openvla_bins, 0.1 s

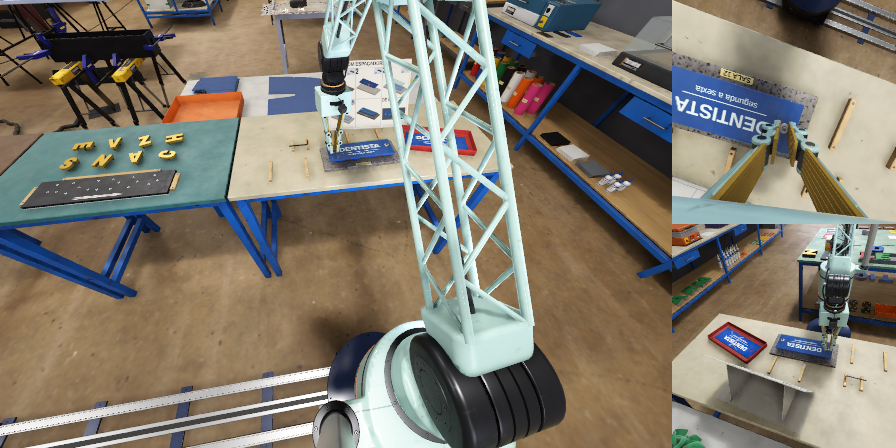R -11 -343 994, 0 58 81, -94 27 -20, 15. Base. Camera 1565, 0 -58 -81

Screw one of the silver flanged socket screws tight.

128 128 128 128 110 102 22 128 128 128
